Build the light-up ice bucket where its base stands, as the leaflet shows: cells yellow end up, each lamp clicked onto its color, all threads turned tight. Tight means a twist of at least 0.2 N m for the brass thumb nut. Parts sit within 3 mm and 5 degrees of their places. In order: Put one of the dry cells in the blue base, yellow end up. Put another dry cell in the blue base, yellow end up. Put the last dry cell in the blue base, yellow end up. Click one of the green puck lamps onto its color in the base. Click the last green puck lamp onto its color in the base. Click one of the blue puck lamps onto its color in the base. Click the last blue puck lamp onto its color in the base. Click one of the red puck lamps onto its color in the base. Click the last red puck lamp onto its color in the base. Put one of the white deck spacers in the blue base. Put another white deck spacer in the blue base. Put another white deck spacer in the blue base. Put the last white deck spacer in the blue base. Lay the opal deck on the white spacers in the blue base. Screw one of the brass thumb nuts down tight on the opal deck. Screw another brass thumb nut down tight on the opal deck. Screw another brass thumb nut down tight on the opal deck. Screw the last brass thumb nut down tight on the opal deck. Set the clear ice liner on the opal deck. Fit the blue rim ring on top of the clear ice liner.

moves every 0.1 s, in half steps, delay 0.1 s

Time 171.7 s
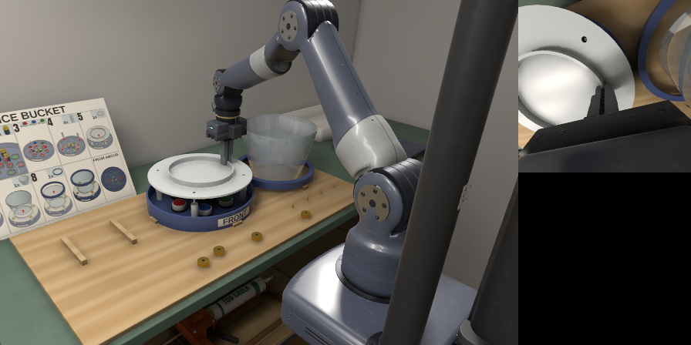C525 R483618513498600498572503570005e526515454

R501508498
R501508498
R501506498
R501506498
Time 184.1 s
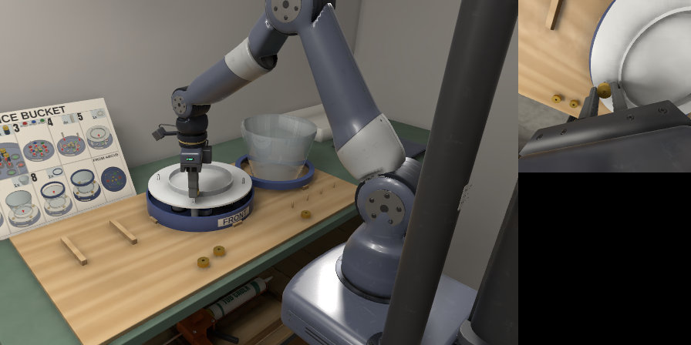C525 R466619469500600501494499600024e520505431

R503510500
R503510500
R501510498
R501510498
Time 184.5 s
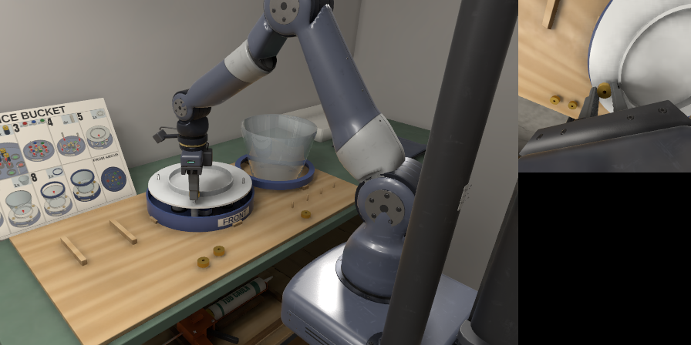C525 R466621469500600501494499600024e519506432

R503510500
R503508500
hold
hold
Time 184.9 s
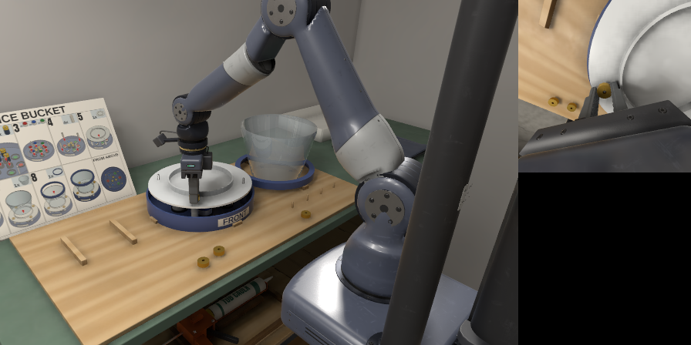C525 R466623469500600501494499600024e518507432

R502502501499544502500
R502502501499590502500
R502502501500604500500
R502502501500606500500
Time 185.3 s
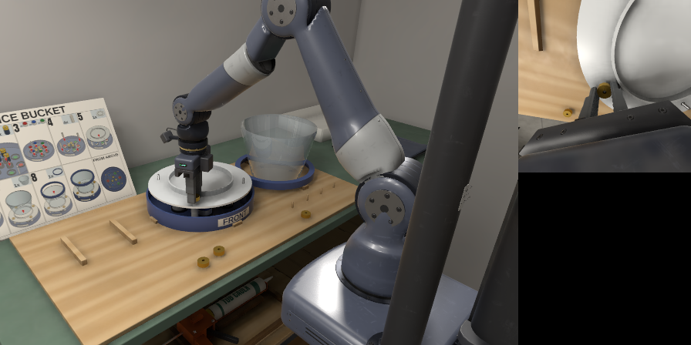C525 R466623469500600501536499593024e518507433

R502502501502606501500
R502502501502608501500
R502502501500606500500
R502502501502608501500
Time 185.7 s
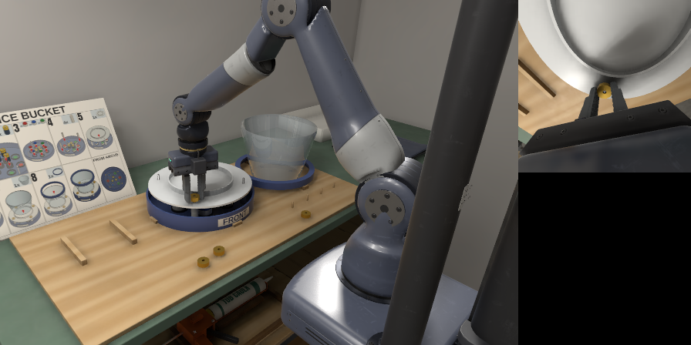C525 R466623469500600501595500530024e518507432

R502502501502608501500
R502502501502606501500
R502502501502608501500
R502502501500606500500
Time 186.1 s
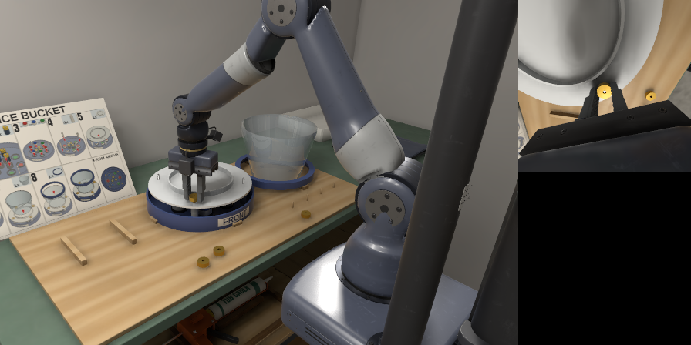C525 R466623469500600501587501452024e518507432

R502502501502606501500
R503502502502606501500
R503502502500606500500
R503502502502606501500
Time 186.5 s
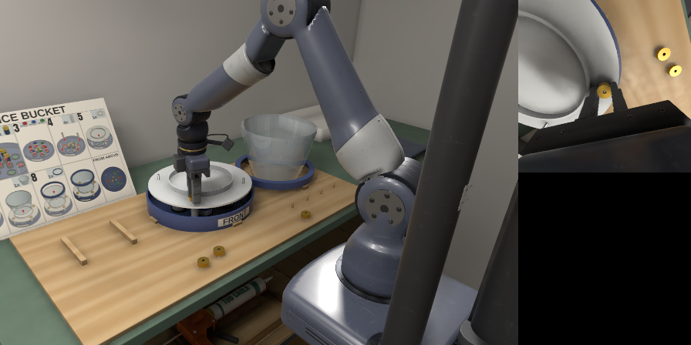C525 R466623469500600501526501403024e518507432

R503502500502606501500
R503500500500598500500
R503500500501562498500
R504502501501524498510
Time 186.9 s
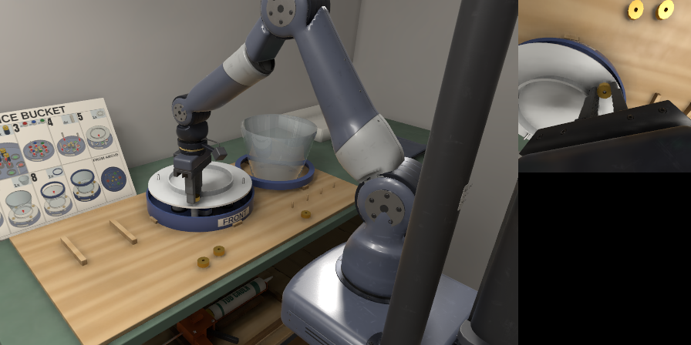C525 R466623469501600501464501407024e518507432

R503502500500504500507
R502500501
hold
R503498500500494500500
R503498500500456500500
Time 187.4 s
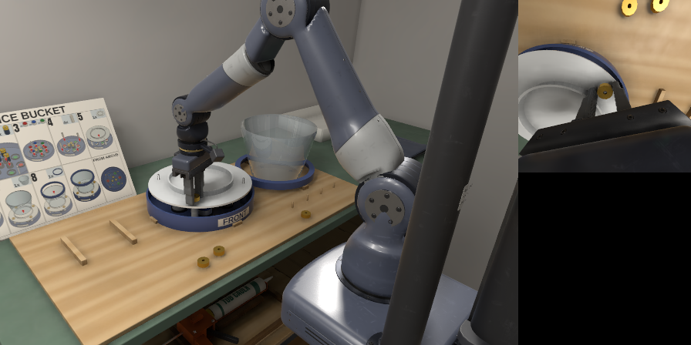C525 R467624469501600501460501409031e518507433

R503498500500418500500
R500498500500400500500
R500498500500400500500
R503498500500398500500
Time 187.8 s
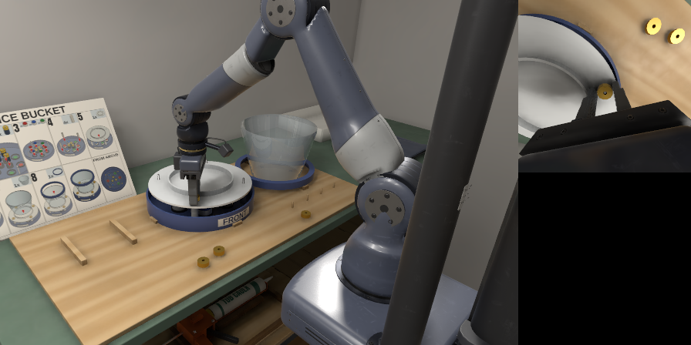C525 R466623469501600501510501401031e518507433

R503498500500398500500
R503500500500396500500
R501500498500396500500
R503498500500398500500
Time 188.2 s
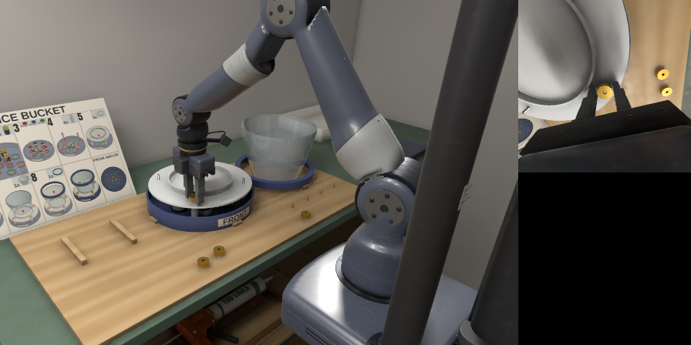C525 R466623469500600502578501437031e518507432

R503498500500398500500
R503498500498398499500
R501500498498398499500
R503500500500398500500
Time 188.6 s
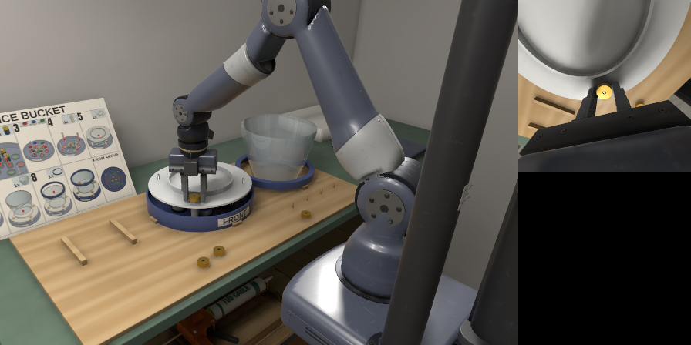C525 R467623469500600501600500510031e518506432

R503498500500398500500
R503498500498400499500
R501500498498398499500
R500500500500398500500
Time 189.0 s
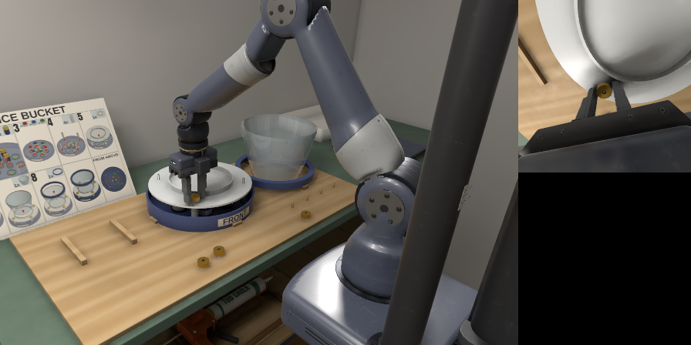C525 R467623469500600501564499577031e518507433

R502498501500398500500
R503498500500396500500
R503498500499398502500
R503498500500398500500
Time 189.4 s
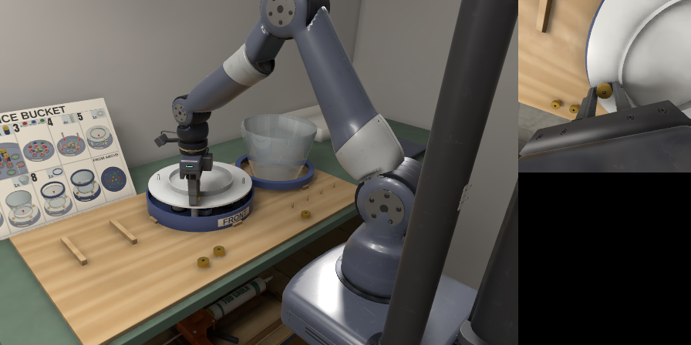C525 R467623469500600501491499600031e518507433

R503498500500398500500
R501498498500398500500
R502498501500398500500
R502498501500398500500
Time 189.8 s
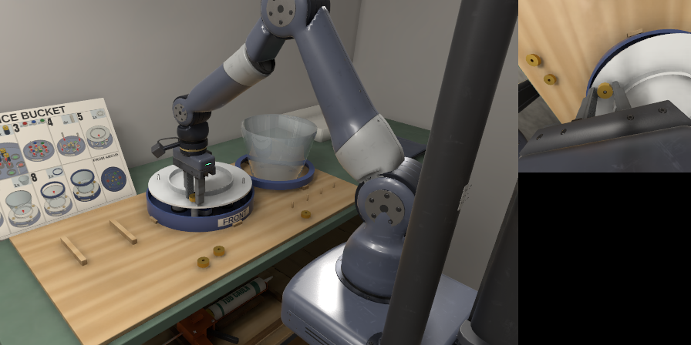C525 R467623469501600500423500564031e518507433

R503500500500398500500
R503500500500400500500
R501498498500398500500
R501498498500398500500
